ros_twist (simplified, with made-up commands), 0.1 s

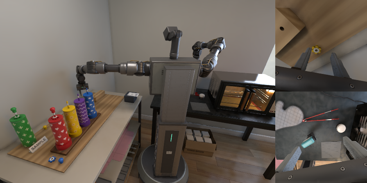R 564 -386 1114, 0 0 -100, 0 -100 0, 110. L 253 850 930, 17 8 -98, -39 92 0, 50. Base. Camera -942 248 1532, 90 2 -43, 3 -100 0

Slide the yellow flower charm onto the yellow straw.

right_twist: {linear: {x: 0.000, y: 0.000, z: 0.000}, angular: {x: 0.00, y: 0.00, z: 0.00}}
right_gripper: {position: 0.110}
left_twist: {linear: {x: 0.102, y: 0.023, z: -0.054}, angular: {x: -0.01, y: -0.06, z: 0.16}}
left_gripper: {position: 0.051}
cmd_vel: {linear: {x: 0.000, y: 0.000}, angular: {z: 0.00}}
